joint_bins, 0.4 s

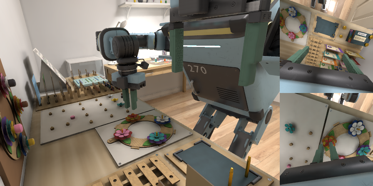R joints 126 27 -94 111 -87 87 -121, 444 -74 57, 0 0 -100, -42 91 0, 20. L joints 153 48 -99 100 -67 101 -128, 489 263 241, 0 0 -100, 0 100 0, 110. Torso joints 350. Base. Camera 713 424 298, -50 -80 -33, -83 55 -7

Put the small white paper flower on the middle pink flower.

127 181 129 158 126 131 139 45 128 128 128 128 128 128 128 255 128 128 128 128
